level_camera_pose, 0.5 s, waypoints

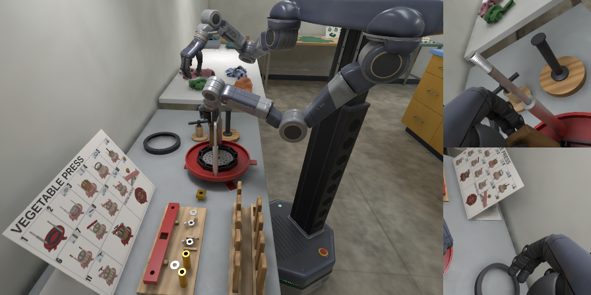R -118 305 1034, 0 100 0, -75 0 -66, 27, tips 15 26 125, 24 68 126, 6 68 125, -10 41 66, -21 39 60. L -31 490 909, 1 100 1, 22 1 -98, 7, tips 14 -36 124, 23 -58 125, 5 -57 125, -10 -43 56, -22 -42 51. Base. Camera 666, 1 55 83, 100 -1 0
R470576509500600500425500434027t500500500i500500500m500500500r500500500l500500500 L492623477501600501522501402007t500500500i500500500m500500500r500500500l500500500 B500500500

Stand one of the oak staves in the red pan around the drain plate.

Rl501500499 L492622477501600501522501402012t500504500i500497500m500497500l501501500
